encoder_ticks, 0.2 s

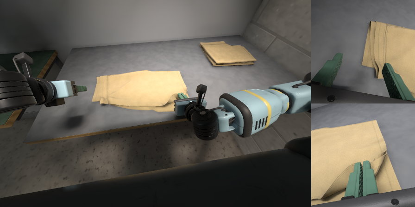R joints 112 45 -114 136 0 -87 106, 510 -175 848, 90 1 -43, 1 -100 0, 3. L joints 137 61 -109 132 48 -69 81, 537 258 930, 70 0 -71, 0 -100 0, 71. Torso joints 352. Base. Head -9 54. Camera 205 -11 1243, 58 -9 -81, -15 -99 0
3328,2566,754,3591,2046,1055,3259,3,3606,2746,804,3547,2589,1264,2973,71,352,0,0,2048,1949,2666

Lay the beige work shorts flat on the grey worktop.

3321,2552,758,3590,2047,1034,3264,1,3606,2746,804,3548,2588,1264,2973,71,352,0,0,2048,1950,2667
